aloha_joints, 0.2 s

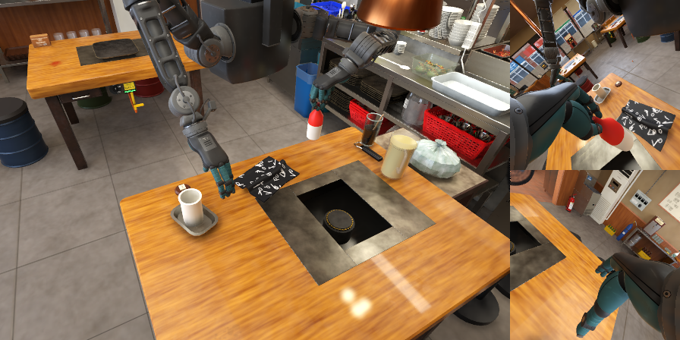R joints -1 145 -37 129 54 1 77, 403 -462 313, 0 0 -100, 100 0 0, 96, tips 15 -12 123, 21 106 124, 4 106 125, -13 107 122. L joints 83 38 -77 115 113 -64 -39, 374 -17 372, -1 -10 -99, 35 93 -10, 7, tips 14 -35 124, 25 -60 126, 6 -56 125, -10 -43 56. Torso joints 368. Base. Camera 943 -802 889, -57 50 -65, 65 76 2
[1.450, 0.660, -1.347, 1.999, 1.969, -1.121, -0.673, 0.08, 0.014, -0.035, 0.124, 0.025, -0.060, 0.126, 0.006, -0.056, 0.125, -0.010, -0.043, 0.056, -0.026, 2.535, -0.639, 2.258, 0.944, 0.019, 1.348, 1.00, 0.015, -0.012, 0.123, 0.021, 0.106, 0.124, 0.004, 0.106, 0.125, -0.013, 0.107, 0.122, 0.368, 0.000, 0.000, 0.000]

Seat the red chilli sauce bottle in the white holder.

[1.451, 0.660, -1.346, 1.999, 1.969, -1.121, -0.673, 0.00, 0.018, -0.057, 0.116, 0.021, -0.044, 0.120, 0.006, -0.048, 0.121, -0.010, -0.042, 0.056, -0.030, 2.539, -0.637, 2.257, 0.945, 0.021, 1.349, 1.00, 0.015, -0.012, 0.123, 0.021, 0.106, 0.124, 0.004, 0.106, 0.125, -0.013, 0.107, 0.122, 0.368, -0.013, -0.054, -0.123]
